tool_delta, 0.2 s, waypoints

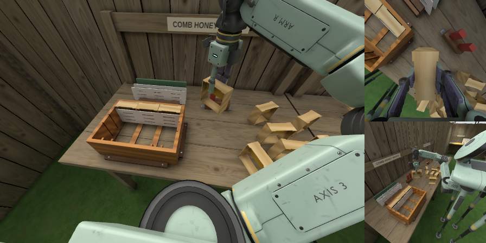R 127 255 403, 1 100 6, 78 -4 62, 39. Base. Head 8 49. Camera 518, 0 75 66, 100 0 0

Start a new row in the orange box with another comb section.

R533457499498501488496
